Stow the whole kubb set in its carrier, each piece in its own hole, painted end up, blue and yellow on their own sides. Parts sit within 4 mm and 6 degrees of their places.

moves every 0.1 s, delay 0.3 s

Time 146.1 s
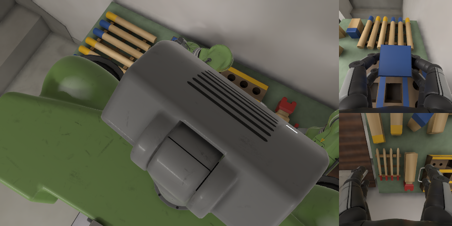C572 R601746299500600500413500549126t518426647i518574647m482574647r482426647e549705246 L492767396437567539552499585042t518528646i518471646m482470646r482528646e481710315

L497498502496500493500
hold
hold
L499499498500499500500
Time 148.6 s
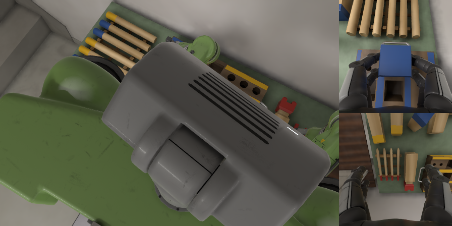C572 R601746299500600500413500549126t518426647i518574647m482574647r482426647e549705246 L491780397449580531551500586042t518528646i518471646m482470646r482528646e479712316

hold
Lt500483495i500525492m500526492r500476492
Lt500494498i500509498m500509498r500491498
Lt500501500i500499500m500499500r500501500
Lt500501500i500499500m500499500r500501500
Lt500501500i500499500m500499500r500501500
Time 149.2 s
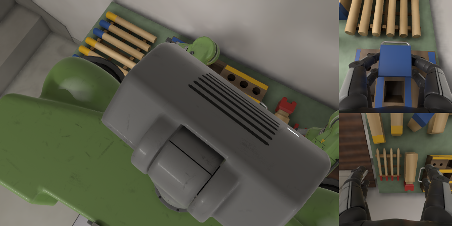C572 R601746299500600500413500549126t518426647i518574647m482574647r482426647e549705246 L491780397449580531552500586043t519529646i518470646m482469646r482529646e479712316

Lt500502500i500498500m500498500r500501500
Lt500502500r500502500
hold
L500498499t500501500
L502489497t500501500r500502500
L505479496t500502501i500499501r500502501
L508468494m500499501r500502501
L511461492
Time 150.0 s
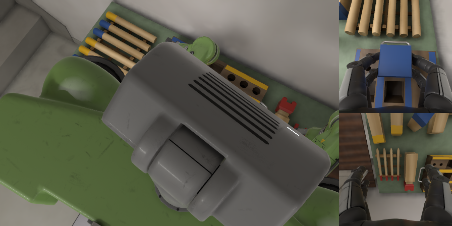C572 R601746299500600500413500549126t518426647i518574647m482574647r482426647e549705246 L491780396449580531552500586050t519532646i518467646m482466646r482532646e479712316

L513453489500500500500
L516448484500500499500
L519451473500500496500
L521459462499500494500
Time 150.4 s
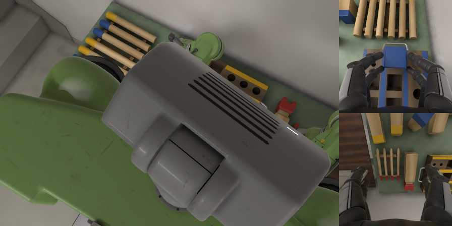C572 R601746299500600500413500549126t518426647i518574647m482574647r482426647e549705246 L495766394450581531552499585053t519534647i518466647m482465647r482534647e479709314

L520475450498499491500
L519489443497499490500
L516501440497499490500
L515506439496500489500
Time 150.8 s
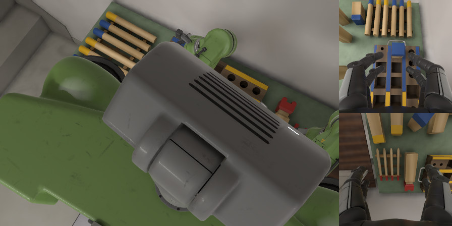C572 R601746299500600500413500549126t518426647i518574647m482574647r482426647e549705246 L503749384455583532553496585053t519534647i518466647m482465647r482534647e477705309

L513509439494500489500
L512510439494499490500
L510510438493499491500
L509508437493500491500
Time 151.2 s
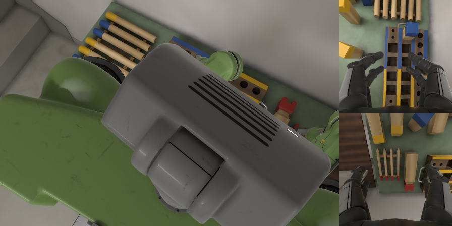C572 R601746299500600500413500549126t518426647i518574647m482574647r482426647e549705246 L512747357470591529552490585053t519534647i518466647m482465647r482534647e466706296

L508506437492500491500
L508505437491500491500
L507504436490500492500e481501502
L505504437490501493500e484500505
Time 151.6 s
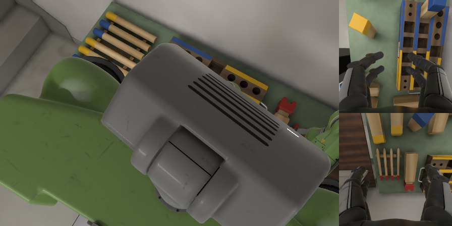C572 R601746299500600500413500549126t518426647i518574647m482574647r482426647e549705246 L517751331483596522550490586053t519534647i518466647m482465647r482534647e456708292

L504504439490501494500
L503506443491501494500
L503511453492500495500
L502518464493500497500
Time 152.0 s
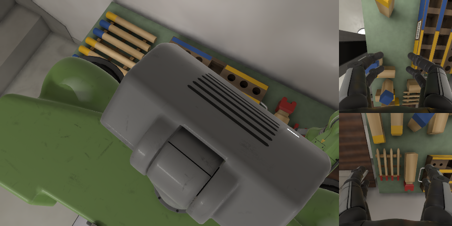C572 R601746299500600500413500549126t518426647i518574647m482574647r482426647e549705246 L520752308493599512550494586053t519534647i518466647m482465647r482534647e450708293

L501521480
L500520493
L499513499
L499505499499500499500
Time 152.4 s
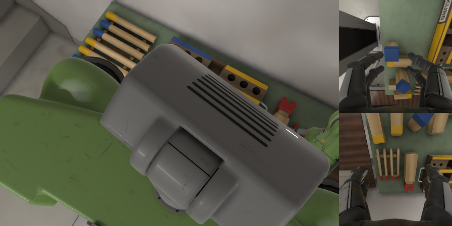C572 R601746299500600500413500549126t518426647i518574647m482574647r482426647e549705246 L522757288499600502551499586053t519534647i518466647m482465647r482534647e448713296

hold
hold
L499507501500499500500t500503500i500497500m500498500r500503500
L498515501t500504500i500496500m500496500r500504500
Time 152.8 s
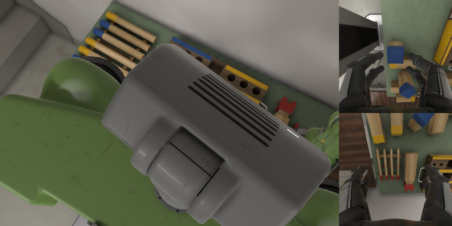C572 R601746299500600500413500549126t518426647i518574647m482574647r482426647e549705246 L522763286500600500551500586053t519534647i518466647m482465647r482534647e447715296

L498520501500499500500r500504500
L498520501
L499517500
L499512500
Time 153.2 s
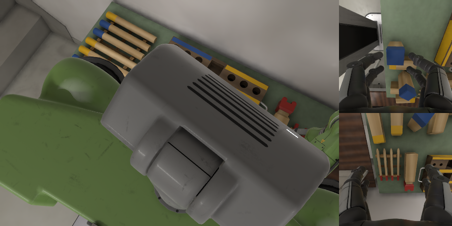C572 R601746299500600500413500549126t518426647i518574647m482574647r482426647e549705246 L521767286500600500550500587058t519537647i518463647m482463647r482537647e446716296

L499506499
hold
hold
L500499500
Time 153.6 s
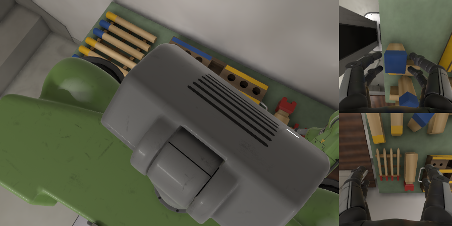C572 R601746299500600500413500549126t518426647i518574647m482574647r482426647e549705246 L521773286500600500549500587060t519538647i518462647m482462647r482538647e445717297

Lt500497500i500503500m500503500r500497500
Lt500492500i500508500m500508500r500492500
Lt500488500i500512500m500512500r500488500
Lt500497499i500504499m500504499r500496499
Lt500490497i500515496m500515496r500485496
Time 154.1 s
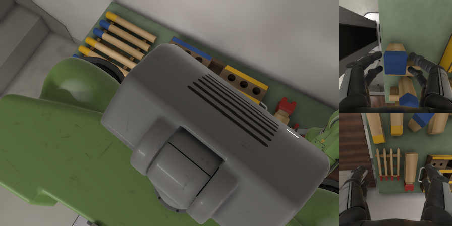C572 R601746299500600500413500549126t518426647i518574647m482574647r482426647e549705246 L521773286500600500549500587057t519536647i518463647m482463647r482537647e445717297

Lt500481494i500527491m500527491r500474491
L500498500t500475492i500534487m500534487r500466487
L500491500
L499482500
L499472502
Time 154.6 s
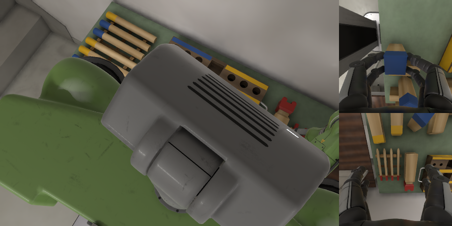C572 R601746299500600500413500549126t518426647i518574647m482574647r482426647e549705246 L521773286500600500549500587042t519529646i518471646m482471646r482529646e445717297

L500466508
L503467523501499500500
L505474539
L506483552502499501500
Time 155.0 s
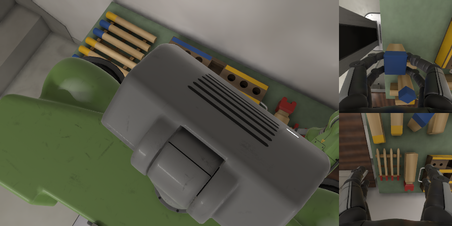C572 R601746299500600500413500549126t518426647i518574647m482574647r482426647e549705246 L521765287500600500549500587042t519529646i518471646m482471646r482529646e445716296

L506489559
L505493562
L504494562
L502495562502500501500
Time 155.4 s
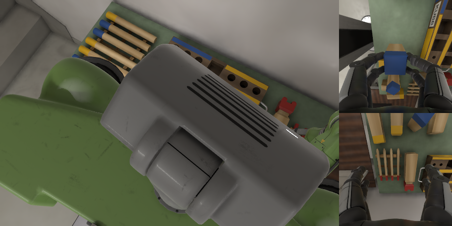C572 R601746299500600500413500549126t518426647i518574647m482574647r482426647e549705246 L523755304500600501548499588042t519528646i518471646m482471646r482529646e449713293

L500494563
L498493563502501500500
L497492562
L496492562501501500500
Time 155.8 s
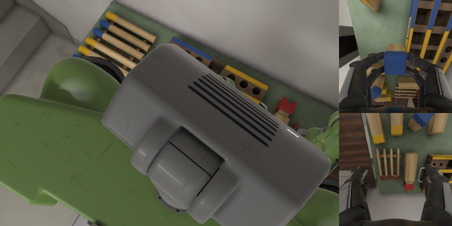C572 R601746299500600500413500549126t518426647i518574647m482574647r482426647e549705246 L525753330499600501548500588042t519528646i518471646m482471646r482529646e459711292

L494492562500502500500
L493493559
L492496553501502499500
L493505541501502499500
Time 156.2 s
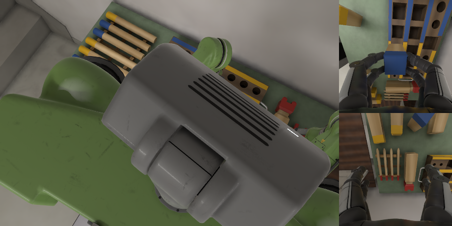C572 R601746299500600500413500549126t518426647i518574647m482574647r482426647e549705246 L524750356499600500550500587042t519528646i518471646m482471646r482529646e470708301

L494514528500501500500
L496518514
L498517504
L499510499
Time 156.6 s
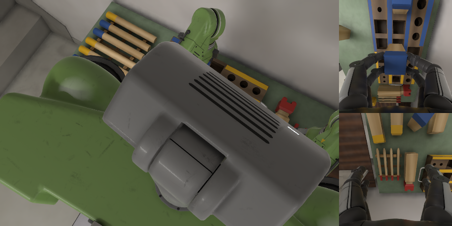C572 R601746299500600500413500549126t518426647i518574647m482574647r482426647e549705246 L521752377500600499552501585042t519528646i518471646m482471646r482529646e478706316

hold
hold
hold
L500502500
